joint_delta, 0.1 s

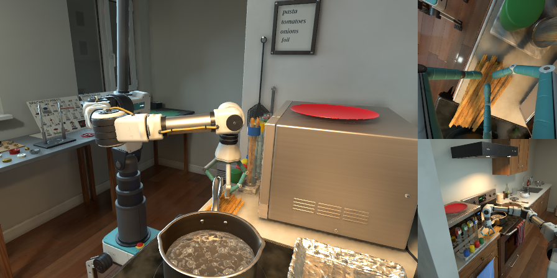R joints 100 41 -88 70 -89 96 -146, 655 -237 928, -1 -1 -100, 100 -8 -1, 24, tips 0 -19 168, 15 9 167, -15 9 167. Torso joints 278. Base. Camera 949 -994 1384, -41 86 -29, 90 44 2

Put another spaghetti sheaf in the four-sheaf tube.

R491512502524499486516502t500499500i501500501m499501501 B500500500
